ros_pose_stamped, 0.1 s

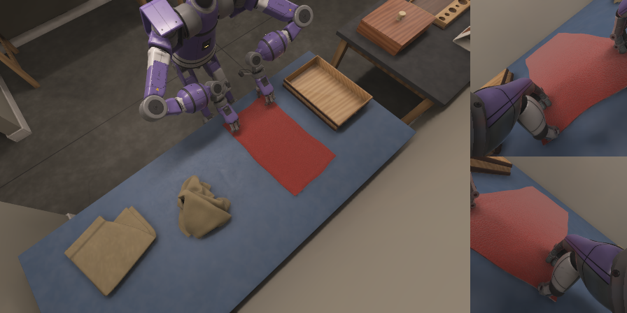R 382 -123 17, 0 0 -100, 100 0 0, 45, tips 15 17 124, 21 76 125, 4 77 125, -12 77 122. L 374 97 17, 0 0 -100, -100 0 0, 45, tips 15 -17 124, 21 -77 125, 4 -77 125, -12 -77 122. Base. Camera 884 -484 1059, -31 23 -92, 64 77 -3
right_pose: {position: {x: 0.3822, y: -0.1235, z: 0.0170}, orientation: {x: -0.709, y: -0.706, z: -0.001, w: 0.001}}
right_gripper: {position: 0.0447}
right_thumb: {thumb_x: 0.0154, thumb_y: 0.0168, thumb_z: 0.1241}
right_index: {index_x: 0.0208, index_y: 0.0764, index_z: 0.1252}
right_middle: {middle_x: 0.0040, middle_y: 0.0767, middle_z: 0.1251}
right_ring: {ring_x: -0.0123, ring_y: 0.0769, ring_z: 0.1217}
left_pose: {position: {x: 0.3735, y: 0.0973, z: 0.0172}, orientation: {x: -0.707, y: 0.707, z: -0.001, w: 0.001}}
left_gripper: {position: 0.0448}
left_thumb: {thumb_x: 0.0150, thumb_y: -0.0170, thumb_z: 0.1243}
left_index: {index_x: 0.0208, index_y: -0.0766, index_z: 0.1252}
left_middle: {middle_x: 0.0042, middle_y: -0.0769, middle_z: 0.1251}
left_ring: {ring_x: -0.0122, ring_y: -0.0766, ring_z: 0.1216}
base: {forward: 0.0000, left: 0.0000, turn_left: 0.000}

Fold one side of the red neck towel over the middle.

right_pose: {position: {x: 0.3819, y: -0.1235, z: 0.0151}, orientation: {x: -0.709, y: -0.705, z: 0.000, w: 0.002}}
right_gripper: {position: 0.0245}
right_thumb: {thumb_x: 0.0159, thumb_y: 0.0338, thumb_z: 0.1216}
right_index: {index_x: 0.0208, index_y: 0.0679, index_z: 0.1242}
right_middle: {middle_x: 0.0040, middle_y: 0.0722, middle_z: 0.1241}
right_ring: {ring_x: -0.0123, ring_y: 0.0720, ring_z: 0.1217}
left_pose: {position: {x: 0.3734, y: 0.0973, z: 0.0153}, orientation: {x: -0.707, y: 0.707, z: 0.000, w: 0.000}}
left_gripper: {position: 0.0243}
left_thumb: {thumb_x: 0.0160, thumb_y: -0.0334, thumb_z: 0.1218}
left_index: {index_x: 0.0208, index_y: -0.0675, index_z: 0.1243}
left_middle: {middle_x: 0.0042, middle_y: -0.0719, middle_z: 0.1241}
left_ring: {ring_x: -0.0122, ring_y: -0.0718, ring_z: 0.1216}
